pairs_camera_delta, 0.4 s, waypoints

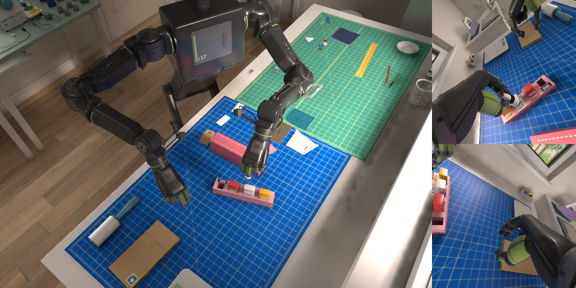R -122 173 1115, 5 63 78, 58 61 -53, 36, tips 15 21 124, 24 72 125, 6 72 125, -10 41 66, -21 39 59. L 116 90 1153, 3 64 77, 44 -70 56, 4, tips 13 -36 124, 24 -59 126, 6 -51 123, -10 -41 57, -22 -42 51. Base. Camera 1102, -5 -63 -77

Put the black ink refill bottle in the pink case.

R: position x=+0 y=+0 z=+0 grip=+1 thumb thumb_x=+0 thumb_y=-1 thumb_z=+0 index index_x=+0 index_y=+0 index_z=+0 middle middle_x=+0 middle_y=+1 middle_z=+0 ring ring_x=+0 ring_y=+0 ring_z=+0 little little_x=+0 little_y=+0 little_z=+0 | L: position x=-88 y=+9 z=+22 rotation rx=-0.2 ry=-0.3 rz=+0.3 grip=-4 thumb thumb_x=+5 thumb_y=-14 thumb_z=-5 index index_x=-3 index_y=+13 index_z=-5 middle middle_x=+0 middle_y=+1 middle_z=-1 ring ring_x=+0 ring_y=-2 ring_z=-1 little little_x=+0 little_y=+0 little_z=+0 | base forward=+0 left=+0 turn_left=+0.0
